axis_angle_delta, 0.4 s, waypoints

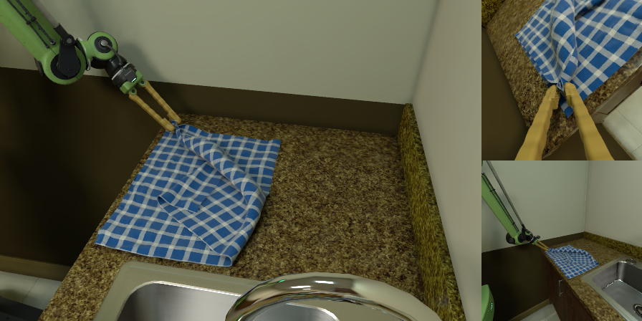R 550 439 943, 71 1 -71, -35 -87 -36, 7. Camera 1025 -463 1555, -24 77 -59, 95 30 0

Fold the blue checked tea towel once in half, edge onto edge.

position: -0.2 0.0 -0.6; rotation: -0.76 -0.65 -0.05 0.4; gripper: 0.5
